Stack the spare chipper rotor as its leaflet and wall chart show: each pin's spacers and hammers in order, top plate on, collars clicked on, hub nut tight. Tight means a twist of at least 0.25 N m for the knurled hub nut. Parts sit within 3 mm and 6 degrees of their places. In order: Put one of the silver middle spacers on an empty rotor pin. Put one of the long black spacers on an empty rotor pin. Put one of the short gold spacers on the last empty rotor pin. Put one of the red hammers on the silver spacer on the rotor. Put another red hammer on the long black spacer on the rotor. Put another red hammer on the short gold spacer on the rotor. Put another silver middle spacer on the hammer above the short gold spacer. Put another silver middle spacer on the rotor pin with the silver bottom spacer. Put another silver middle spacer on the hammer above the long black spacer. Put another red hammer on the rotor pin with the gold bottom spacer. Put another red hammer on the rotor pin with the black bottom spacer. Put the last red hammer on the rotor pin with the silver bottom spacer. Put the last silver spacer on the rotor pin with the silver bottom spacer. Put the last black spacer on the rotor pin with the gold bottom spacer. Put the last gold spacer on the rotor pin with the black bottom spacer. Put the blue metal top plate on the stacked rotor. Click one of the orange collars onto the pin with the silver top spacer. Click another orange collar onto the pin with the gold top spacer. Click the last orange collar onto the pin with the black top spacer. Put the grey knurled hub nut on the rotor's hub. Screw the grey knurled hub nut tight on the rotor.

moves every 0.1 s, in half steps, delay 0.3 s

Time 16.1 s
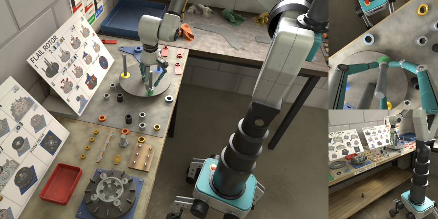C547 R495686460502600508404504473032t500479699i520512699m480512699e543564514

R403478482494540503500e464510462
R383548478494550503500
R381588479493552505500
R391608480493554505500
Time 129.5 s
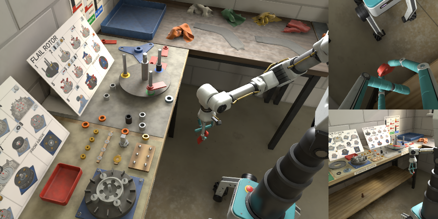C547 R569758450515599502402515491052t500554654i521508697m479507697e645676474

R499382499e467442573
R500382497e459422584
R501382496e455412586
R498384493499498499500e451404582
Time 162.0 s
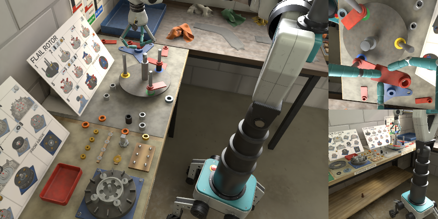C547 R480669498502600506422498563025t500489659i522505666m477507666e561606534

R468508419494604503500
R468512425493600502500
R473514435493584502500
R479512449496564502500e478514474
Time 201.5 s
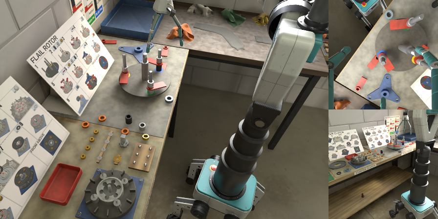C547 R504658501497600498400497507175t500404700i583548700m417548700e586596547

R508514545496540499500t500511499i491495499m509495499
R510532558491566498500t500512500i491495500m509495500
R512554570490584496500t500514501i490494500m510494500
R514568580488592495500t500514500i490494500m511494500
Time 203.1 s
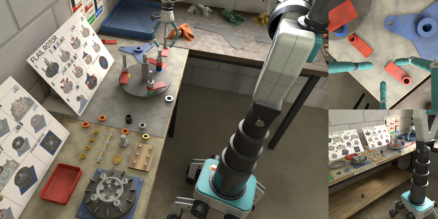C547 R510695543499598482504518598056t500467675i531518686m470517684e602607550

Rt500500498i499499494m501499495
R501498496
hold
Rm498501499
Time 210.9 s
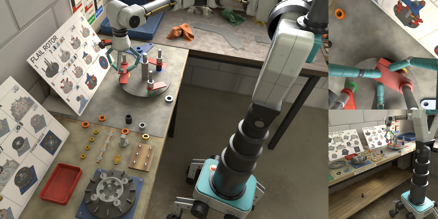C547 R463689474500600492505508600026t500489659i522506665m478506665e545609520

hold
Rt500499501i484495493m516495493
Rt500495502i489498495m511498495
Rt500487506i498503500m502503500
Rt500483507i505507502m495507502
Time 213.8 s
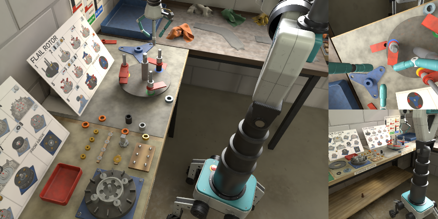C547 R498667514503599512418509443048t500470667i527515667m474515667e578595544

R541634541504424487500
R533636532504434487500e523546502
R524616522504456493500e514536499
R516588512503478497500
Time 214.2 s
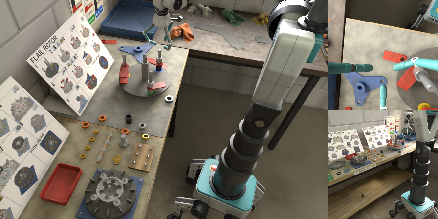C547 R507683524504599516455516412048t500470667i527515667m474515667e587600548

R507552504
hold
hold
hold
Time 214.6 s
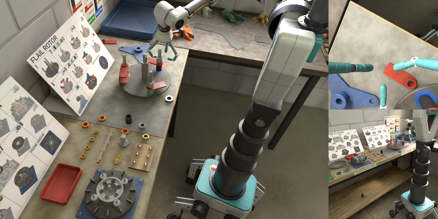C547 R511703529505598518479519404048t500470667i527515667m474515667e590606548

hold
R501512496
R501524496500498500500
R501530496
R500526497
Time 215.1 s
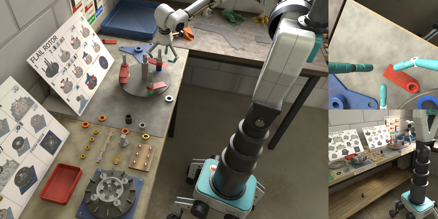C547 R511705529504598518479519404048t500470667i527515667m474515667e590608547

R500522497
R500518497
R500512497
hold
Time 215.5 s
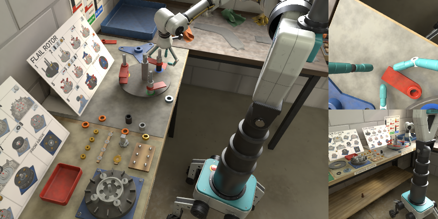C547 R511710529504598518479519404048t500470667i527515667m474515667e590610547

hold
hold
R501498499t500503500i497499500m502499500
Rt500508500i492496500m507496500
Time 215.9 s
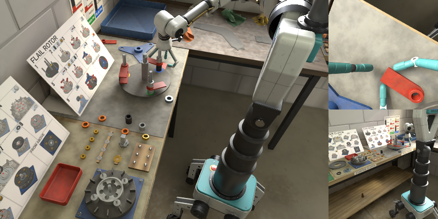C547 R511712529504598518479519404048t500470667i527515667m474515667e589611547

Rt500512500i490494500m510494500
Rt500503500i498499500m502499500
Rt500498499i498500498m502500498
R501500499t500499498i494498496m506498496
Rt500505496i491496495m509496495
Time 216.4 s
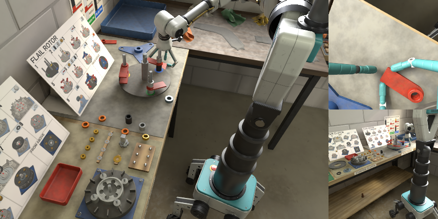C547 R511712529504598518479519404034t500480667i522511669m477511668e589611547

R501498499
R503496511t500502499
R507496525
R510496536
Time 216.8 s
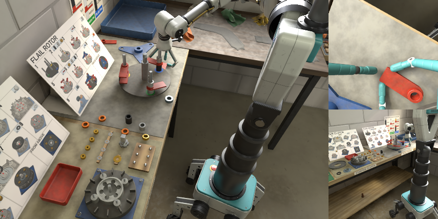C547 R511712529504598518479519404033t500481664i522510667m477510667e589611547

R509496538
R505496527
hold
R501496501
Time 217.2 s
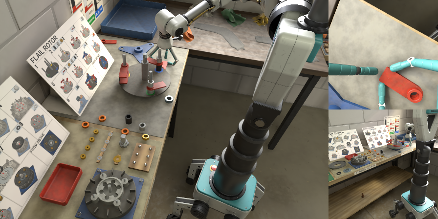C547 R512712533504598518479519404032t500482664i522510667m477510667e591611547

hold
hold
hold
hold
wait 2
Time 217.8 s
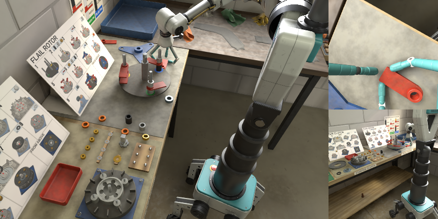C547 R513712536504598518479519404032t500482664i522510667m477510667e593611548

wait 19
Rt500498501i494500498m507500498
R501494499t500492503i499503500m501503500
Rt500489504i503505501m497505501
Ri504505501m496505501
R501494496t500496501i504503501
R501478496i502501500
R501460493
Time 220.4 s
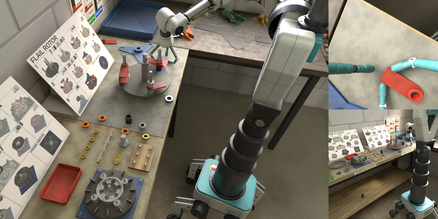C547 R513712536504598518479519404043t500472667i524514667m476514667e593610548

R498454485
R497462476
R498476479
hold
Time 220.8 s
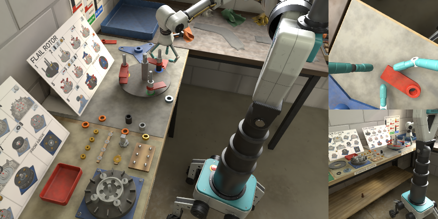C547 R512708536504598518479519404049t500470668i527515668m474516668e593609548

hold
hold
R500498497
hold
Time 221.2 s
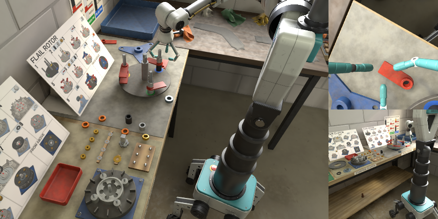C547 R512705533504598518479519404049t500470668i527515668m474516668e593608548

hold
R500512497
R501524496e494508497
R501532496e494508497
R501526496501498501500
R501522496
R503518497
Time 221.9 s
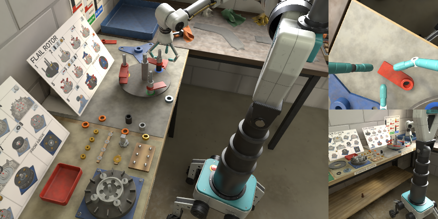C547 R512707533504598518479519404049t500470668i527515668m474516668e592609548

R501512499
R501506499
hold
hold
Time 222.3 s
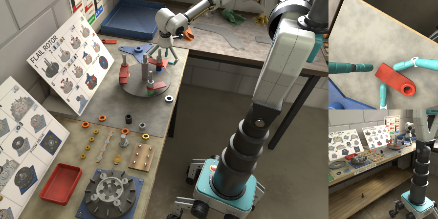C547 R512711532504598519480519404049t500470668i527515668m474516668e591610547

hold
R500500497t500503500i497498500m503498500
Rt500508500i492496500m507495500
R500502497t500512500i490494500m510494500
R501504499t500501499i499499499m501499499
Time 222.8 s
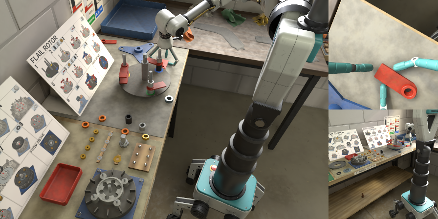C547 R512712533504598519480519404048t500470668i527515668m474516668e591610547

Rt500502497i494497496m506498496
Rt500506494i487494493m513494493
Rt500512493i482491491m518491491
hold
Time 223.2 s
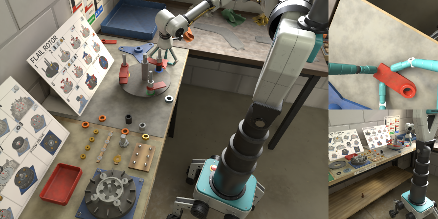C547 R512713532504598519480519404036t500478667i522511667m478511667e591611547

Rt500503498
R501496499i483497492
R501490499
R501480499
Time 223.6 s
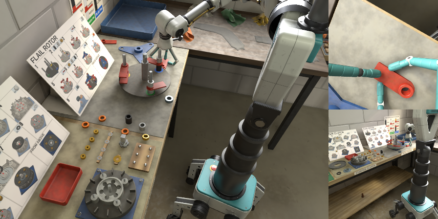C547 R512713532504598519480519404025t500489660i522506666m478506666e591611547

R500466497
R500456497
R501452496
R501454496
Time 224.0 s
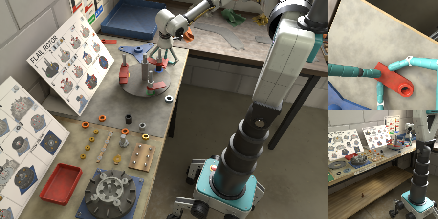C547 R512712533504598519480519404025t500489659i522506666m478505666e591611547

R500466497
hold
hold
hold
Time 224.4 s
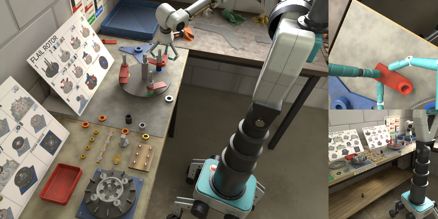C547 R512705533503598519480519404025t500489659i522506666m478505666e592608548

R498474493
R494448489499498499500
R483414480496482499500
R476390473493462496500e492450503
R469374466491448495500
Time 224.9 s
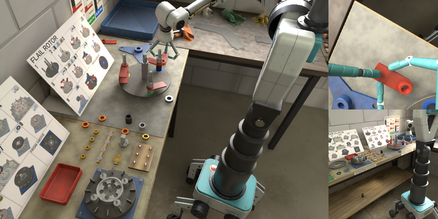C547 R512703532504598519480519404025t500489659i522506666m478505666e592607548

R463370461490440493500
R452384451490434493500
R445406442490428493500
R441440438490422496500
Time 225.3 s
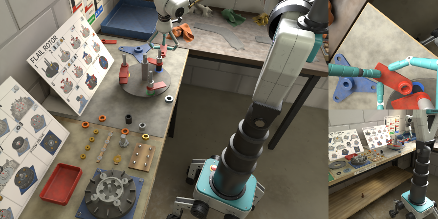C547 R508687529502599516497516401025t500489659i522506666m478505666e591600549

R441468438490416496500
R442490439489412498500e448496480
R442498439490414499500e451498480
R451502447493428502500
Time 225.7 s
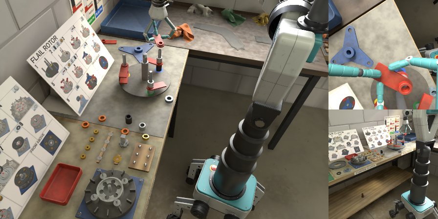C547 R499670520500599511538510408025t500489659i522506666m478505666e584593547

R463504458494446503500
R480504474496470502500
hold
R498498496499496501500
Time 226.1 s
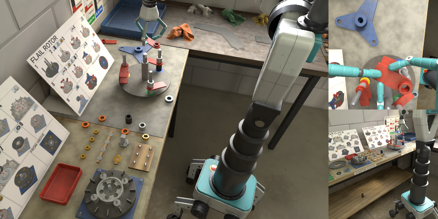C547 R489670509497600504578505437025t500489659i522506666m478505666e575593543

hold
hold
hold
R516500501
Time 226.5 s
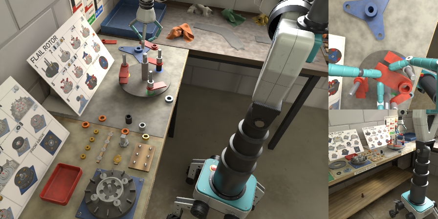C547 R486670506496600502585504448025t500489659i522506666m478505666e573594542

R530504506500500497500
R539510508
R537512507497500497500
R524516503
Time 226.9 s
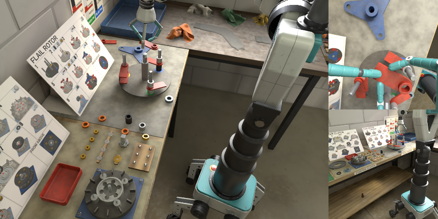C547 R486671507496600502585505448025t500489659i522506666m478505666e573594542

R513518501
R504520498
R501518499501500499500
R500512497
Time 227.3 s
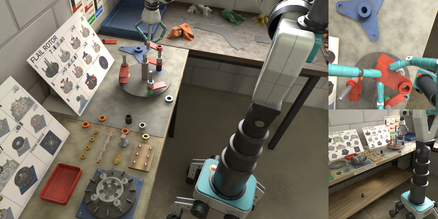C547 R492673508497600501586503448025t500489659i522506666m478505666e578595545

hold
Rt500499501
hold
hold
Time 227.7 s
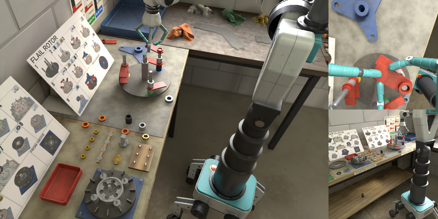C547 R493677508498600501586503448025t500489659i522506666m478505666e578597544

R503518497
R503536497
R503546497
R500538497
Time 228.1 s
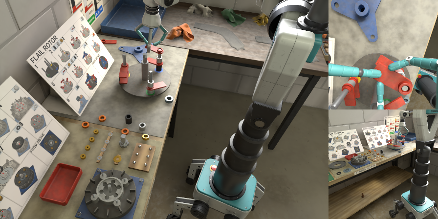C547 R492677508498600501586503448025t500489659i522506666m478505666e578597544

R500520497
hold
hold
R503498497
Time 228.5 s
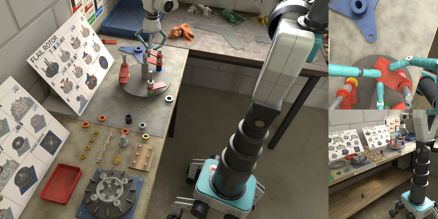C547 R493684508498600501586502448025t500489659i522506666m478505666e578600544

hold
hold
hold
Ri484495492m516496492
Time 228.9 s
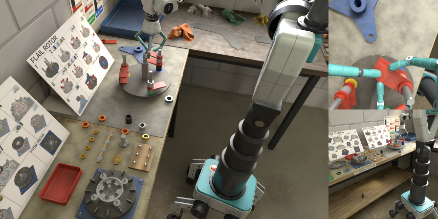C547 R492685508498600501586503448026t500489660i522506666m478505666e578601544

R500496497t500496502i489498495m511498495
Rt500488505i498503499m502504499
Rt500483508i505507502m497510502
Rt500485506i505508502m494508502
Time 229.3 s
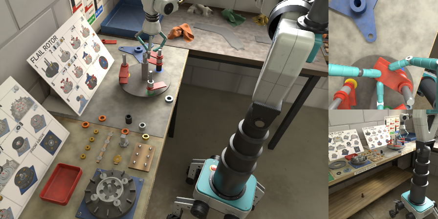C547 R493685508498600501586503448026t500488660i522505666m478504666e578601544

R501492499i504508502m495507502
R501476499t500498500i501504500m498503500e501486501
R501454499i500501500e503474503
R503420497
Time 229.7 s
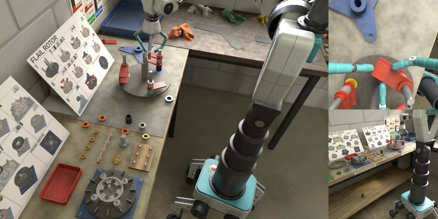C547 R492685508498600501586503448047t500470668i526513668m474513668e578601544

R501390496
R501372496
R500372497
R501392499
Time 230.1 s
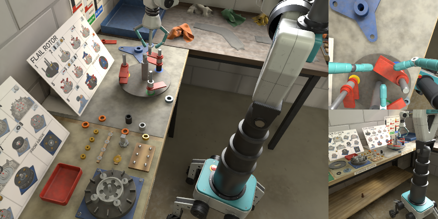C547 R493676508497600501586503448049t500469668i527515668m473515667e578597544

R501418499e501462499
R503452497
hold
R501492496
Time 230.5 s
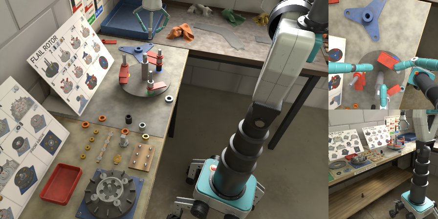C547 R492656508497600501586503448049t500469668i527515668m473515667e578589544

hold
hold
hold
hold
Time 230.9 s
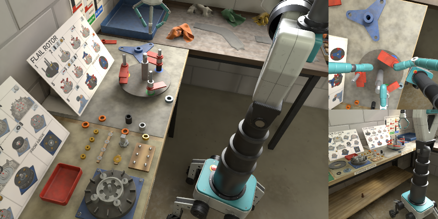C547 R493652508498600501586503448049t500469668i527515668m473515667e578586544

hold
R500496497e503510503
hold
Re502520504
R501494499e499526504
Re500536506
Re496534504
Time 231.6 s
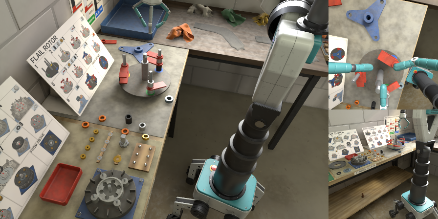C547 R493652508498600501586503448049t500469668i527515668m473515667e578586544

R501496496e496534504
Re494530503
R501498496e496526504
R500498497e497520503
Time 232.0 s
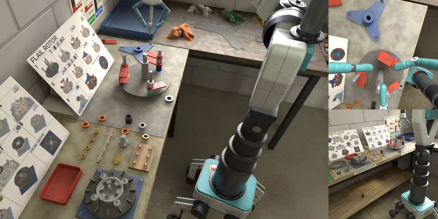C547 R493652509497600501586503448049t500469668i527515668m473515667e577591545

hold
hold
hold
hold
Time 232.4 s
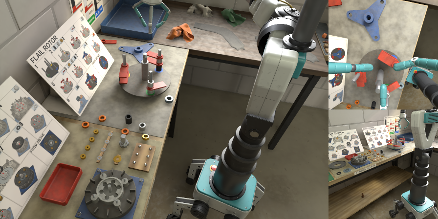C547 R493652508497600501586503448049t500469668i527515668m473515667e576595545

hold
hold
hold
hold
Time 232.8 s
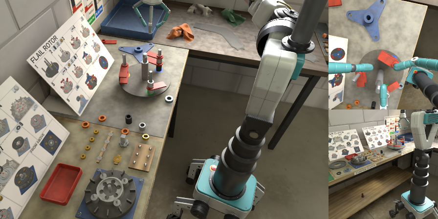C547 R492652508498600501586503448049t500469668i527515668m473515667e576596545

B501494506
B503483517
B505469530
B507457541
B509447549
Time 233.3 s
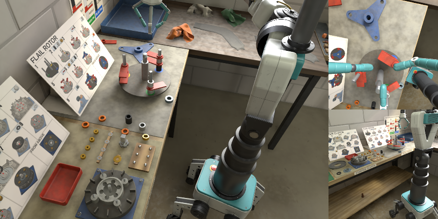C547 R492652508498600501586503449049t500469668i527515668m473515667e576596546

B511442555
B512440559
B512441559
B511445555
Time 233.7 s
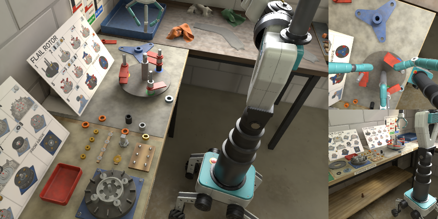C547 R485652511498600501591503459049t500469668i527515668m473515667e565596559

B509452548
B507461539
B505472528
B503485515
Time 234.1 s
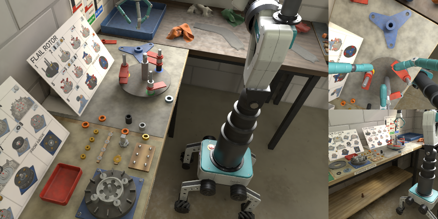C547 R474653517497600500597502475049t500469668i527515668m473515667e544596575

hold
hold
hold
hold
